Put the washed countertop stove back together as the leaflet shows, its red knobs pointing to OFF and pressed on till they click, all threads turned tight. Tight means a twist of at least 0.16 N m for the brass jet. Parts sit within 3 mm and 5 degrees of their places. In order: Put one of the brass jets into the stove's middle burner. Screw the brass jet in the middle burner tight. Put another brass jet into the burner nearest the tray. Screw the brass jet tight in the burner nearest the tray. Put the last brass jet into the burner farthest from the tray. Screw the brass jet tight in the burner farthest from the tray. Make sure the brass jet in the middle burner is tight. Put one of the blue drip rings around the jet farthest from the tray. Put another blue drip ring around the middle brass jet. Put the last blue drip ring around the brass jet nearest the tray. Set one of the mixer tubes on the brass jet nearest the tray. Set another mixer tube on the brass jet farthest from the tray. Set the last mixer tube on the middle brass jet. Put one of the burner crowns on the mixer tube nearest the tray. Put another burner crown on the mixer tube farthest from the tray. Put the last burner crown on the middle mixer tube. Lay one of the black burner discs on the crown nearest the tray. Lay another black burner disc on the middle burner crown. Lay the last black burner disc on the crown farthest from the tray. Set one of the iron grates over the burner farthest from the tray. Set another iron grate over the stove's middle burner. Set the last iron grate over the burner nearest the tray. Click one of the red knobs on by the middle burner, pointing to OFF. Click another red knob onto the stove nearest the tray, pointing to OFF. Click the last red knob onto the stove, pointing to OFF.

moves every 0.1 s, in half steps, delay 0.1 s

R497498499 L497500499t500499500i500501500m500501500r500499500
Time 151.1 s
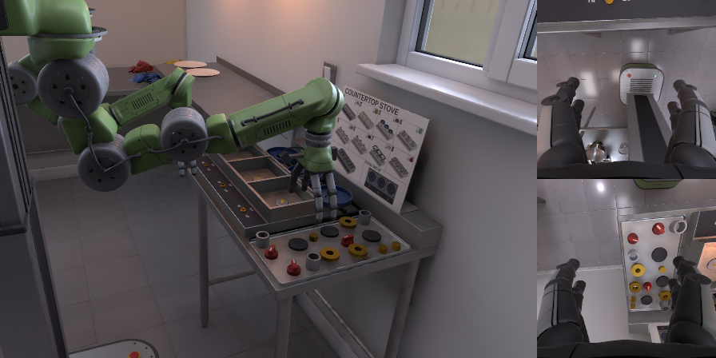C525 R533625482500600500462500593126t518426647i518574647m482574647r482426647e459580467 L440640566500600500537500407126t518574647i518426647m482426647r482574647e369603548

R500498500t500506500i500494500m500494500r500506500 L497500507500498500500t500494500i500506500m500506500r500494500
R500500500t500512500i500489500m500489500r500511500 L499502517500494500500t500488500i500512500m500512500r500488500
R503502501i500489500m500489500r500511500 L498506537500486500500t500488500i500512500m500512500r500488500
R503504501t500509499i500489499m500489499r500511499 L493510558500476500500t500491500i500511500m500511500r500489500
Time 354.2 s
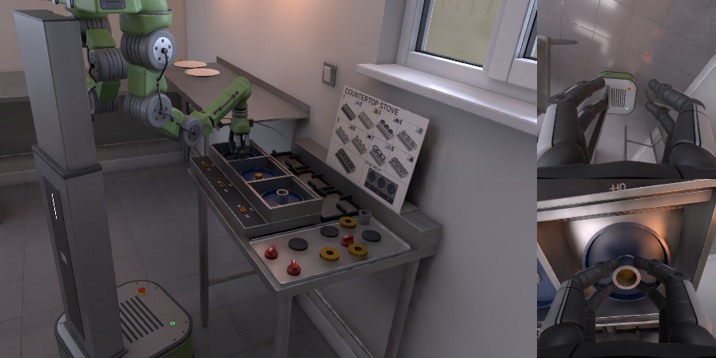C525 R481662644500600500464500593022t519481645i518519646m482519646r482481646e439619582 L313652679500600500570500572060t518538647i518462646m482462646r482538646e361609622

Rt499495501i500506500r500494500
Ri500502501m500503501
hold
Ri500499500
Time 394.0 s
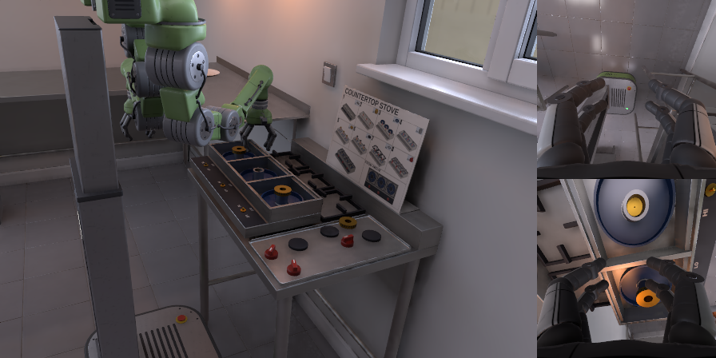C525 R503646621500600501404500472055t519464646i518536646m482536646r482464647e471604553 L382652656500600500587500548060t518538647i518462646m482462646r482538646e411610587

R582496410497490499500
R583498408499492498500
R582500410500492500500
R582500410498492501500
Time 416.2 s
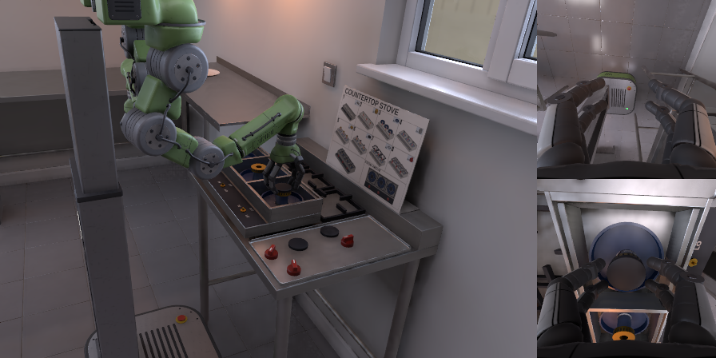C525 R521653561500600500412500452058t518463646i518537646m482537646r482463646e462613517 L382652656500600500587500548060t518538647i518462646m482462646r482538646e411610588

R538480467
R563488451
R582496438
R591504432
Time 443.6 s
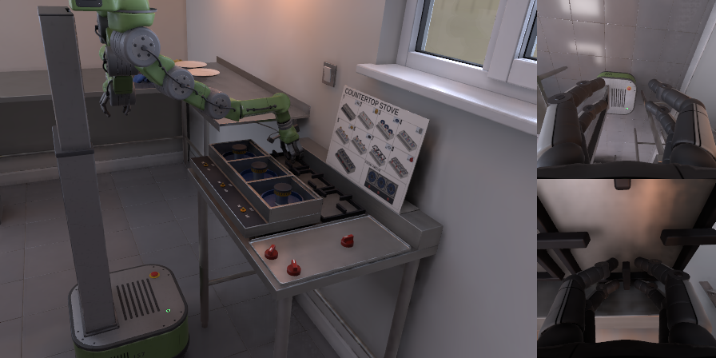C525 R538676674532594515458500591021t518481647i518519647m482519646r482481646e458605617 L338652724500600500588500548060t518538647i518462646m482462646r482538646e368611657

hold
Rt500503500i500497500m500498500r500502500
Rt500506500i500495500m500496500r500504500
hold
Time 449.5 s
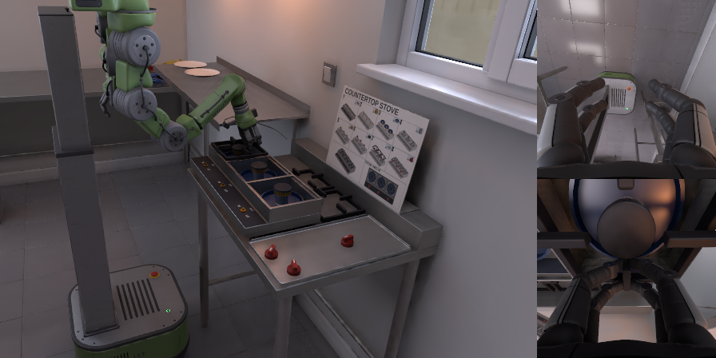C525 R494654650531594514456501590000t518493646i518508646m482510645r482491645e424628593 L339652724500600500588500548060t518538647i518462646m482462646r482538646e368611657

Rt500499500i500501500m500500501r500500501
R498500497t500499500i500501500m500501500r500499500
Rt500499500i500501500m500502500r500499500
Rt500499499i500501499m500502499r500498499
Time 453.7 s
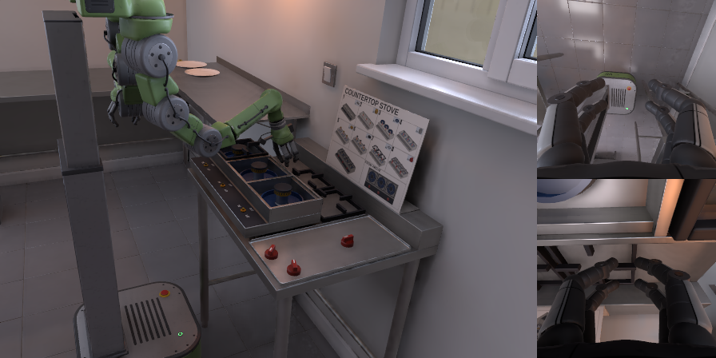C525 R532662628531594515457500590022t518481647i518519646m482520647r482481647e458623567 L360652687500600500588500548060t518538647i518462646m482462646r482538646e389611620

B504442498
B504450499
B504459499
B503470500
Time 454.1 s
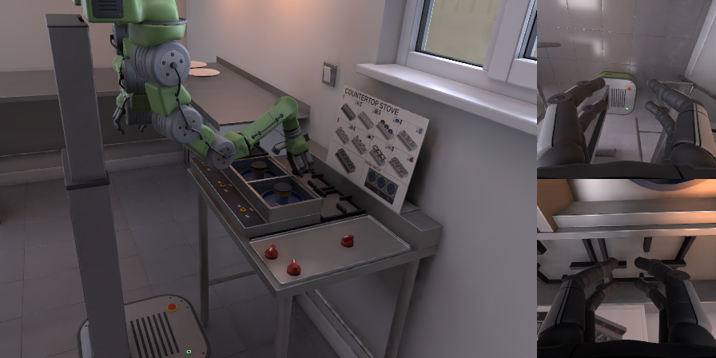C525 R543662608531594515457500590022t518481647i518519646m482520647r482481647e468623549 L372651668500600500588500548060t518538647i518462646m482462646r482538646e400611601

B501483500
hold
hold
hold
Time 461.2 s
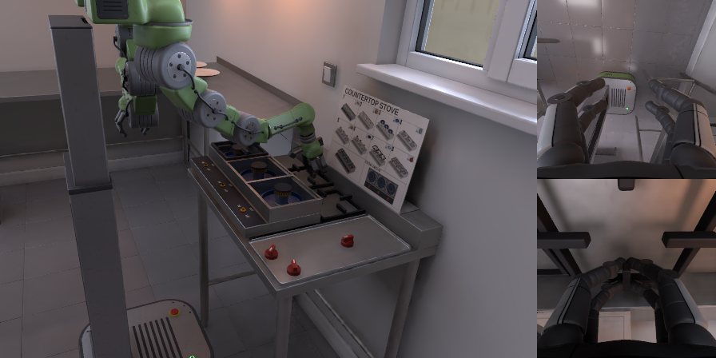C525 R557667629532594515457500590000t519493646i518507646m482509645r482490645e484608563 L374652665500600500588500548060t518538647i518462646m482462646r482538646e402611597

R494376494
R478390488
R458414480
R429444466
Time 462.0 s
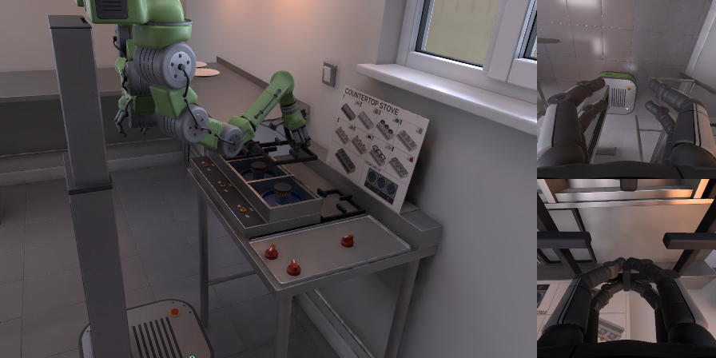C525 R532642617532593516457499590000t519493646i518507646m482509645r482490645e468617552 L373652665500600500588500548060t518538647i518462646m482462646r482538646e402611597

R400504451
R418520461
R442530471
R467530483
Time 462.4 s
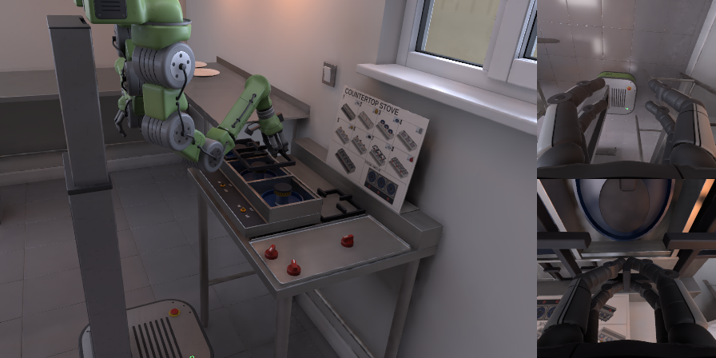C525 R515647609532593516457500590000t518493646i518507646m482509645r482490645e457624542 L373652665500600500588500548060t518538647i518462646m482462646r482538646e402611597

R487524492
R496512498498500504500
R497500499497500507500
hold
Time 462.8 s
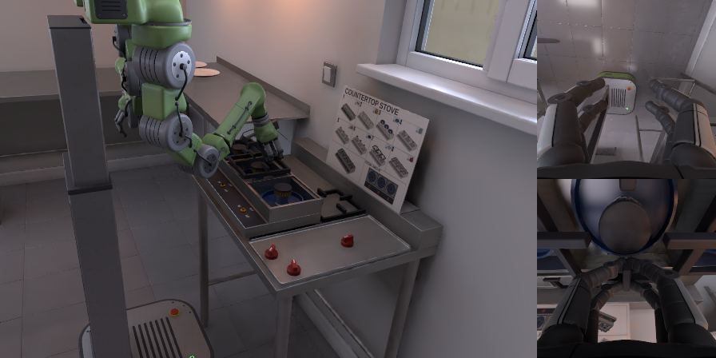C525 R513651609531594515457500590000t518493646i518507646m482509645r482490645e456626541 L374652665500600500588500548060t518538647i518462646m482462646r482538646e402611597

R498494497
hold
R499496496498496501500
R501498497498494501500
R501502497
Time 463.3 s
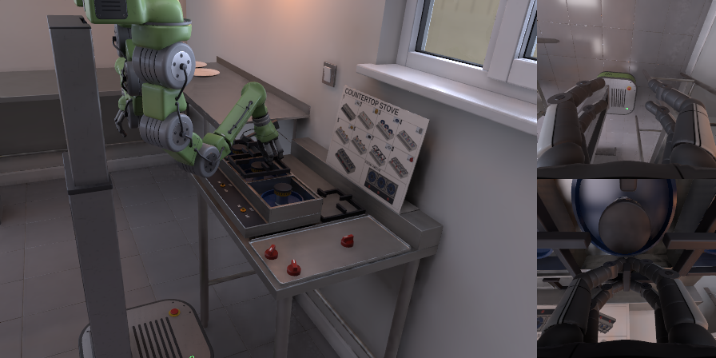C525 R514651608531594515456500590000t518493646i518507646m482509645r482490645e456626541 L373652665500600500588500548060t518538647i518462646m482462646r482538646e402611597

R499502498
R498504497
R496504498
R498504497
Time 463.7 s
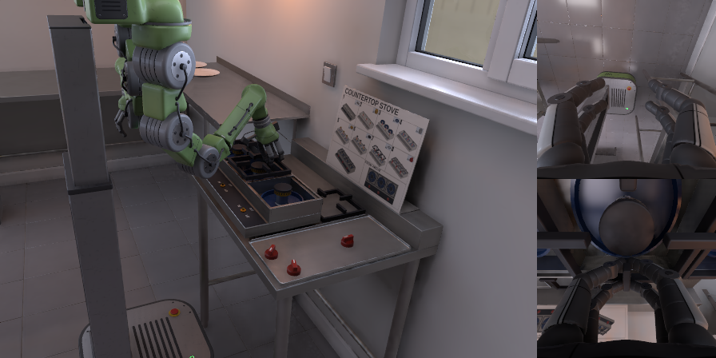C525 R514653608531594515455500589000t518493646i518507646m482509645r482490645e456626540 L373652665500600500588500548060t518538647i518462646m482462646r482538646e402611597

R498502497
R498500497
Ri500465474m500466479
hold
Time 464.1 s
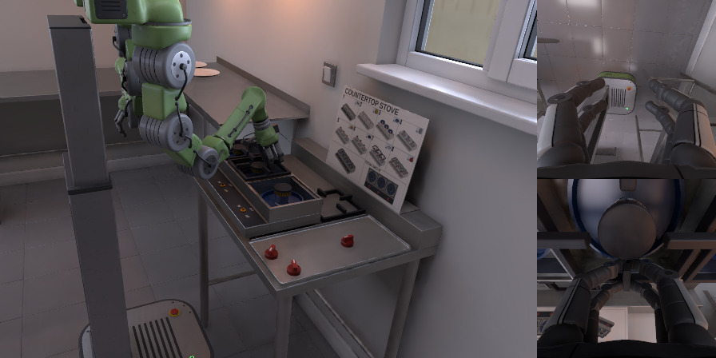C525 R514654608531594515455500589000t518493646i518507646m482509645r482490645e455627540 L373652665500600500588500548060t518538647i518462646m482462646r482538646e402611597

hold
R499500498500498500500t500513494i500480489m500481492r500518492
Rt500499500i500499500m500499500r500501500
R498500497i500501500m500501500r500499500
Rt500498500i500501500m500501500r500499500
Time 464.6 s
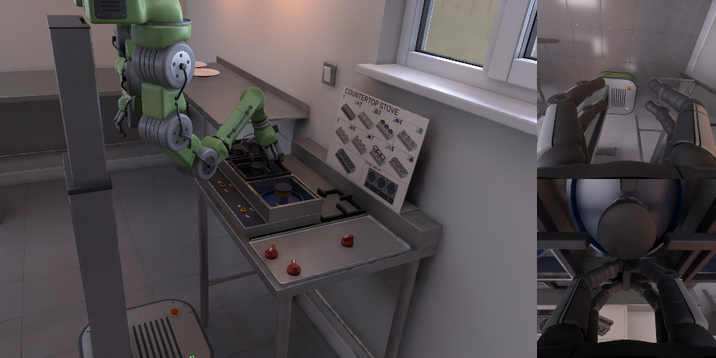C525 R514654609532593516454500589003t518491646i518510647m482511645r482488645e455627539 L373652665500600500588500548060t518538647i518462646m482462646r482538646e402611597

Rt500499499i500501499m500501499r500499499
Rt500498499i500502499m500502500r500498500
Rt500492500i500508500m500508501r500493501
Ri500509500m500510502r500490502
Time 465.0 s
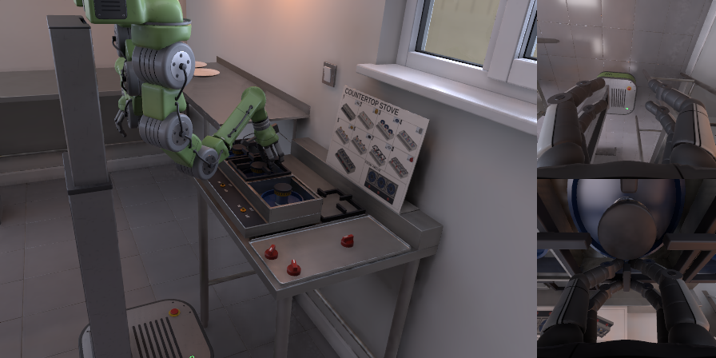C525 R514654608531594516454500589012t518486646i518514646m482514645r482485645e455627540 L373652665500600500588500548060t518538647i518462646m482462646r482538646e402611597

Ri500507500m500511502r500489502
Ri500502500m500509502r500490502
Rm500507501r500492501
Rr500494501
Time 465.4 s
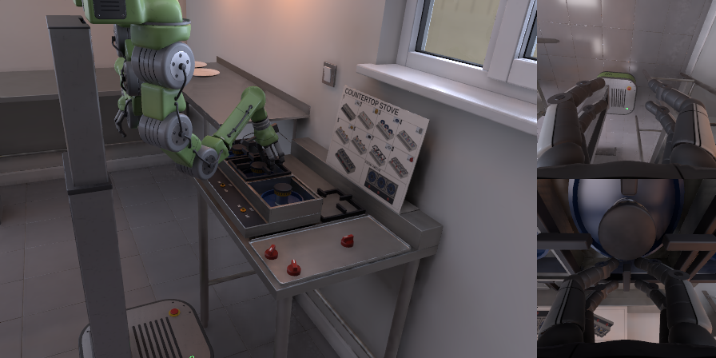C525 R513654608531594516454500589020t518482646i518518646m482521646r482478646e455627540 L373652665500600500588500548060t518538647i518462646m482462646r482538646e402611597

Rm500504501r500495501
Rr500496502
Rm500502501r500497502
Rm500501501r500498502
R501496497
R501484497m500499500r500498501
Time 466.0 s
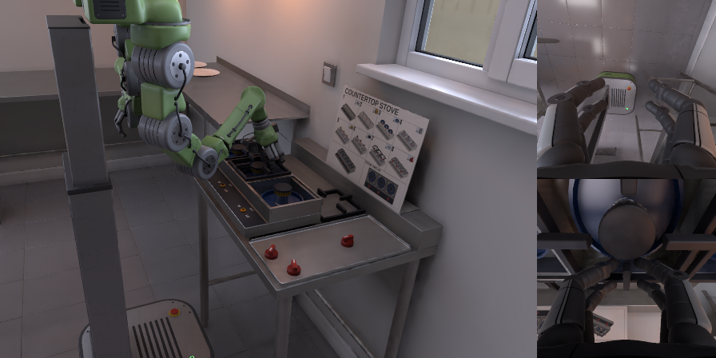C525 R513654608531594516454501589020t518482646i518518646m482524647r482476647e455627540 L373652665500600500588500548060t518538647i518462646m482462646r482538646e402611597

R508460497m500498499r500502499
R519434492t500499500i500501500m500495499r500506499
R542424484500502500500
R570432475
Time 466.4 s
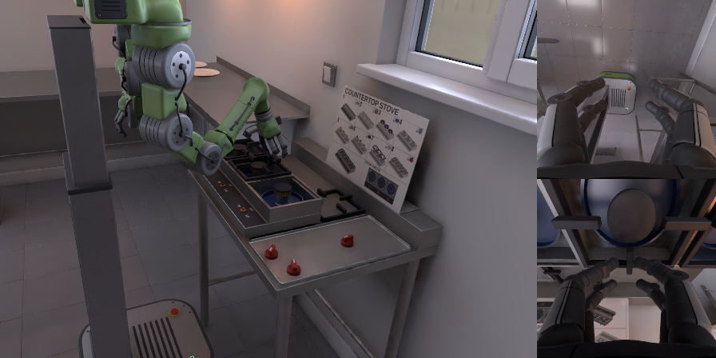C525 R518643607531594516454500589021t518481646i518518646m482520646r482479647e459622543 L373652665500600500588500548060t518538647i518462646m482462646r482538646e402611597

R592450468
R605472463
R611486462500502500500
R610496460
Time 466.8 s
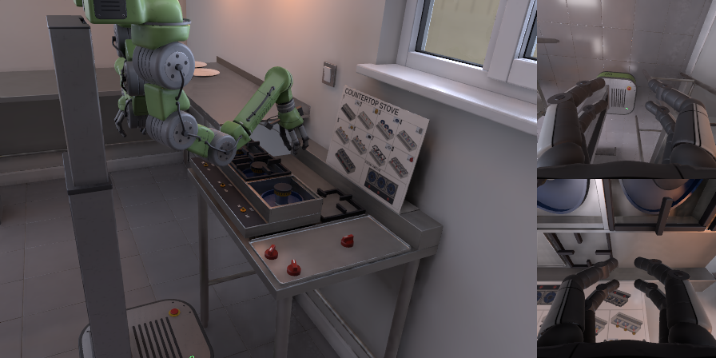C525 R539636600530594515455500589021t518481646i518519647m482519646r482481647e471616546 L373652665500600500588500548060t518538647i518462646m482462646r482538646e402611597

R609506461
R607516462
R607528462501502497500
R601542464
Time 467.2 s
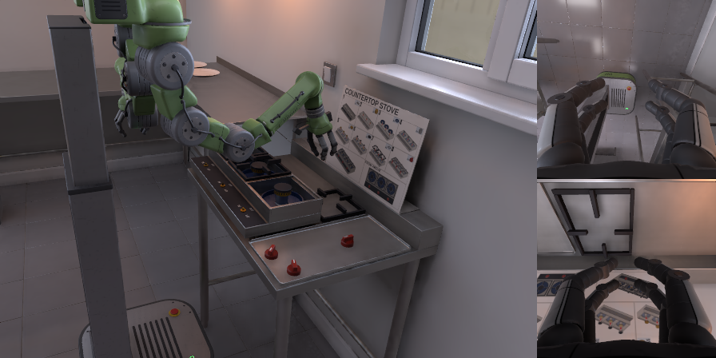C525 R562639593530594515456500590022t518481646i518519647m482519646r482481647e484612545 L373652665500600500588500548060t518538647i518462646m482462646r482538646e402611597

R589560467502502499500
R572580474
R550590481501502497500
R527586489
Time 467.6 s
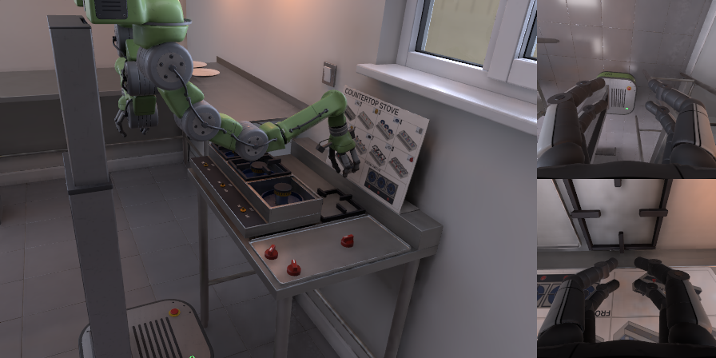C525 R577654587530594514457500590022t518481646i518519647m482519646r482481647e492611543 L373652665500600500588500548060t518538647i518462646m482462646r482538646e402611597

R509568496
R500548500
R498526501
R497512499
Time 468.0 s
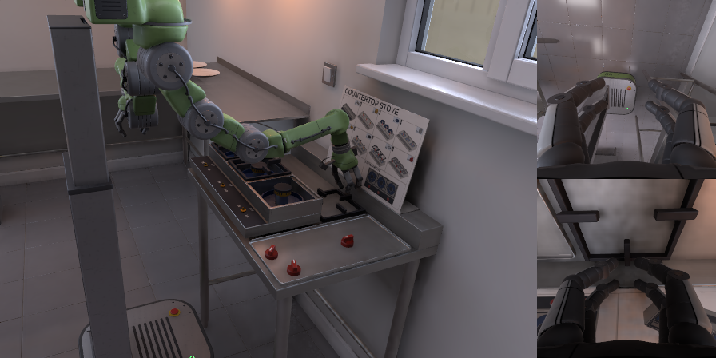C525 R579665587531594514457500590022t518481646i518519647m482519646r482481647e491613543 L373652665500600500588500548060t518538647i518462646m482462646r482538646e402611597

hold
hold
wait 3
R498498501
hold
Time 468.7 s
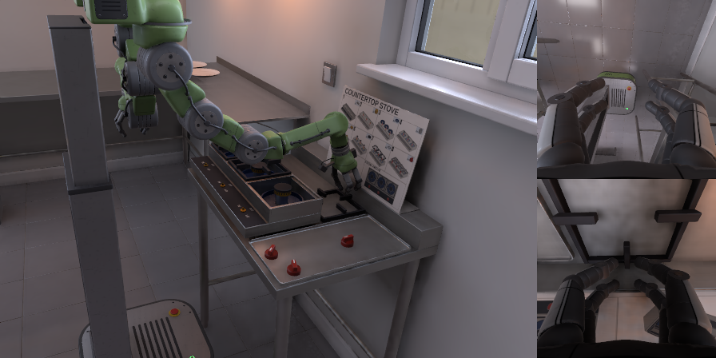C525 R579666587531594514457500590022t518481646i518519647m482519646r482481647e491613543 L373652665500600500588500548060t518538647i518462646m482462646r482538646e402611597

R500498500
hold
hold
R495504496
R492510496
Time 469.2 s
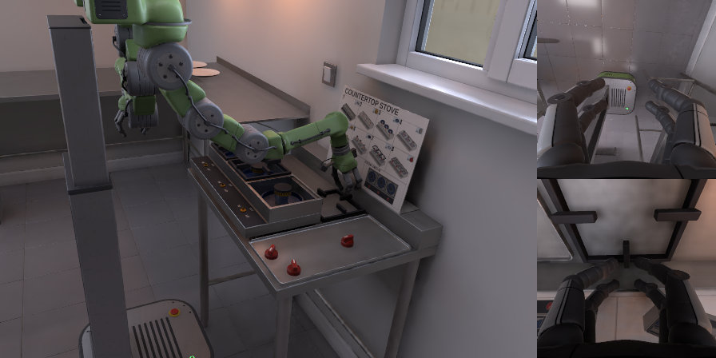C525 R579666587531594514457500590022t518481646i518519647m482519646r482481647e491613543 L373652665500600500588500548060t518538647i518462646m482462646r482538646e402611597

R489524495
R489534495502500499500
R492540496
R496534498
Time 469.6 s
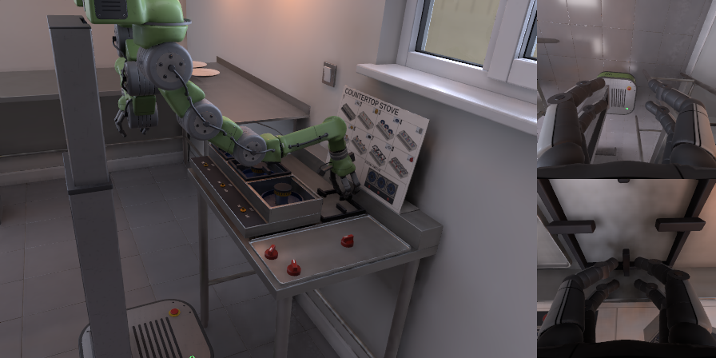C525 R577672586531594515457500590022t518481646i518519647m482519646r482481647e489615542 L373652665500600500588500548060t518538647i518462646m482462646r482538646e402611597

R497524499
R496514498
R499504498
hold
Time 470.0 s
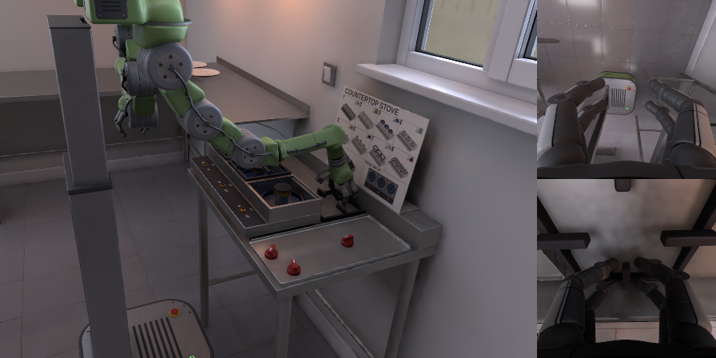C525 R577676586531594515457500590022t518481646i518519647m482519646r482481647e489616541 L373652665500600500588500548060t518538647i518462646m482462646r482538646e402611597

hold
Rt500502500i500497500m500498500r500502500
Rt500504500i500495500m500496500r500505500
hold
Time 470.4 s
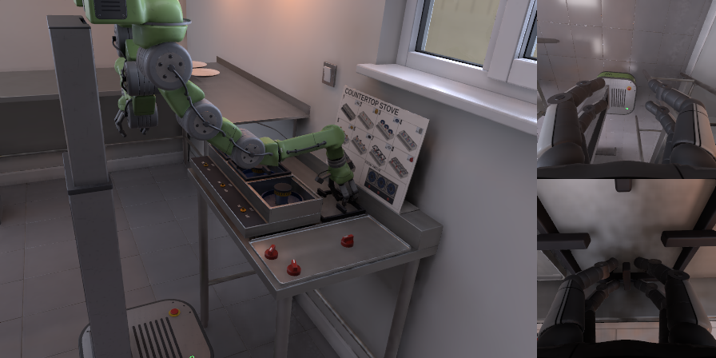C525 R577676586532594515457500590018t518483646i518517647m482518646r482483646e489616541 L373652665500600500588500548060t518538647i518462646m482462646r482538646e402611597

Rt500504500i500495500m500496500r500505500
Rt500504500i500495500m500496500r500505500
Rt500504500i500495500m500496500
Rt500504500i500495500m500496500r500504500
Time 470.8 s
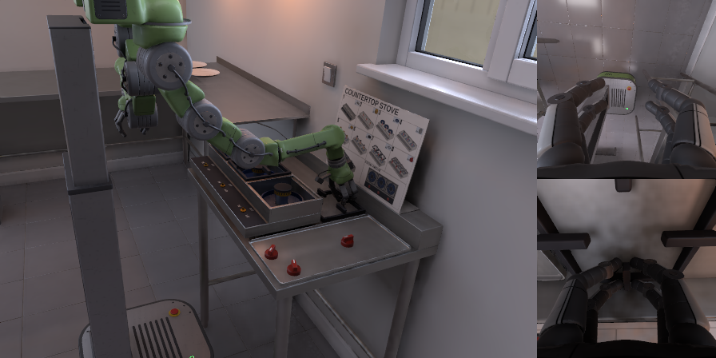C525 R577676586532594515457500590008t518488646i518512647m482513646r482488646e489616541 L373652665500600500588500548060t518538647i518462646m482462646r482538646e402611597

Rt500504500i500499500m500496500r500502500
Rt500502500m500501500r500499500
Rt500509496i500484493m500486494r500514494
Rt500518490i500470483m500472485r500528485
Rt500526484i500462474m500463476r500537475
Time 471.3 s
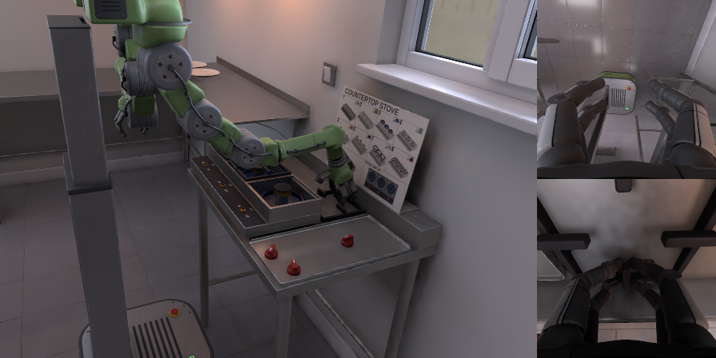C525 R577676586532594515457500590001t518491646i518508646m482510646r482490646e489616541 L373652665500600500588500548060t518538647i518462646m482462646r482538646e402611597

Rt500524485i500464475r500536476
Rm500465478r500536477
Ri500466476r500535478
R499498498499500503500
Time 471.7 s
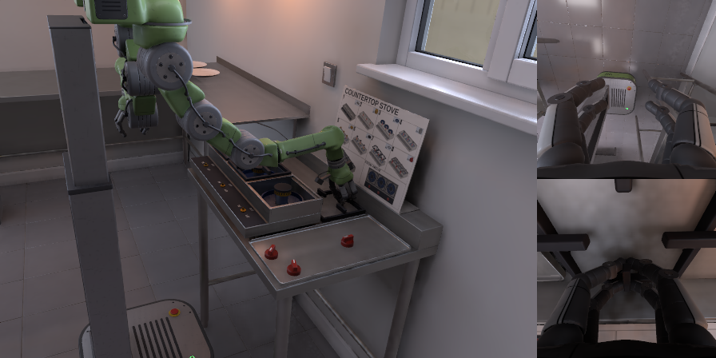C525 R577677586532593516457500590000t519492645i518507646m482510645r482491645e488617541 L373652665500600500588500548060t518538647i518462646m482462646r482538646e402611597

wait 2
R499484498
R499466498
R500432500
R500402500
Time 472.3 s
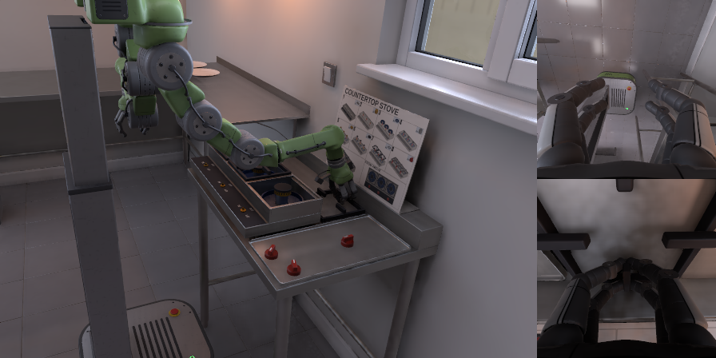C525 R577674586532594515457500590000t519492645i518507646m482510645r482490645e488616541 L374652665500600500588500548060t518538647i518462646m482462646r482538646e402611597

R497382499
R494378499
R477394491
R455420482
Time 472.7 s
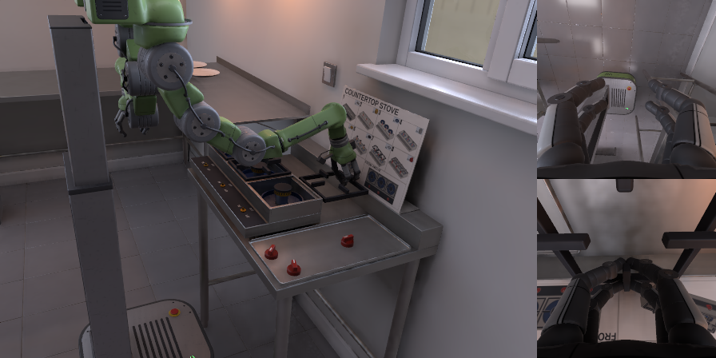C525 R577652586532593516457500590000t519493645i518507646m482510645r482491645e489613541 L373652665500600500588500548060t518538647i518462646m482462646r482538646e402611597

R426444468
R405458458
R391474452
R391484452
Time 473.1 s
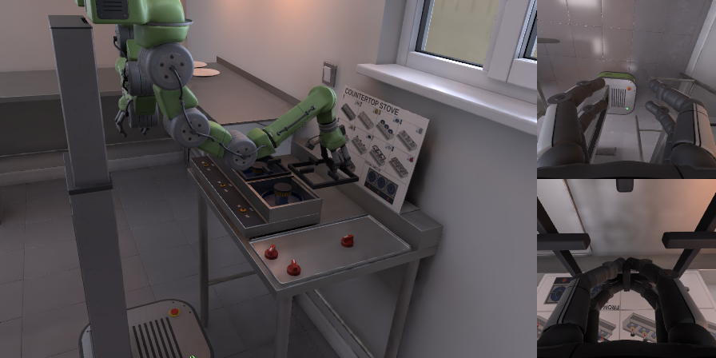C525 R561643579533593516457500590000t519493645i518507646m482510645r482491645e477620536 L374652665500600500588500548060t518538647i518462646m482462646r482538646e402611597

R392496454
R398506455
R415522463497500507500
R437532475
